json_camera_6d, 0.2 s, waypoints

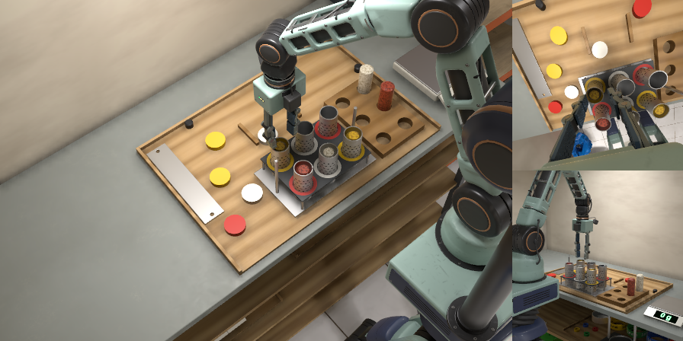R 57 -85 1411, 6 56 82, 79 -53 31, 47. Base. Camera 1286, -5 -56 -83
{"arm": {"position": [0.057, -0.085, 1.411], "rotation": [-0.611, -0.634, 0.475, 0.790, -0.531, 0.307], "gripper": 0.047}, "base": [0.000, 0.000, 0.000]}

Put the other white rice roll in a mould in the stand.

{"arm": {"position": [0.146, -0.174, 1.454], "rotation": [-0.611, -0.638, 0.469, 0.790, -0.531, 0.307], "gripper": 0.049}, "base": [0.000, 0.000, 0.000]}
